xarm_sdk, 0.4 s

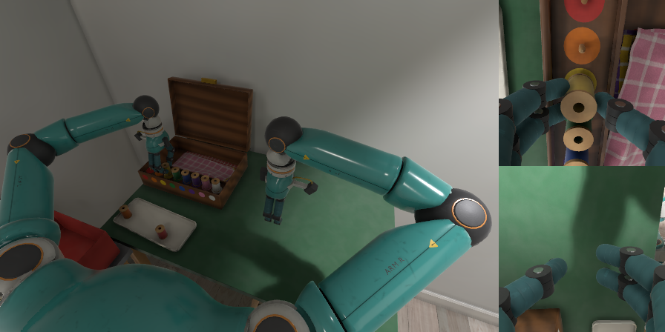R 394 -180 962, 0 0 -100, -99 14 0, 24, tips 0 -21 146, 12 20 146, -12 20 147. L 560 245 882, 0 0 -100, 99 -14 0, 18, tips 0 17 145, 12 -18 146, -12 -17 146. Base. Camera 1 -219 1479, 71 20 -68, 24 -97 -3
right.set_servo_cartesian([394.3, -180.0, 962.4, -180.0, -0.1, -98.2])
right.set_gripper_position(164)
right.move_thumb(0.0, -21.4, 145.6)
right.move_index(11.5, 20.1, 146.5)
right.move_middle(-11.5, 19.9, 146.5)
left.set_servo_cartesian([560.0, 244.6, 882.0, 179.9, -0.2, 81.9])
left.set_gripper_position(120)
left.move_thumb(0.0, 17.5, 145.4)
left.move_index(11.5, -18.3, 146.5)
left.move_middle(-11.5, -16.7, 146.3)
base.move(0.0, 0.0, 0.0)

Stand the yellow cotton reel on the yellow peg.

right.set_gripper_position(161)
right.move_thumb(0.0, -21.2, 145.5)
right.move_index(11.5, 20.1, 146.7)
right.move_middle(-11.5, 20.0, 146.7)
left.set_servo_cartesian([560.2, 244.6, 873.6, 179.9, -0.2, 82.0])
left.set_gripper_position(22)
left.move_thumb(0.0, 5.5, 141.1)
left.move_index(11.5, -8.3, 143.4)
left.move_middle(-11.5, -7.7, 143.4)
base.move(0.1, 0.0, 0.0)
